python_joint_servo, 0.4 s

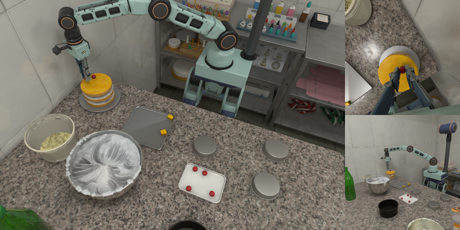R joints 55 57 2 42 -2 82 -34, 421 -544 1026, 0 0 -100, -34 -94 0, 18. Torso joints 382. Base. Camera 1096 137 1784, -61 -22 -76, -37 93 3
arm.servo_j([0.959, 0.994, 0.036, 0.728, -0.032, 1.427, -0.591])
arm.gripper.move(0.018)
torso.move(0.382)
base.move(0.000, 0.000, 0.000)

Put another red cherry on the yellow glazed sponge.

arm.servo_j([0.961, 1.012, 0.033, 0.761, -0.032, 1.373, -0.590])
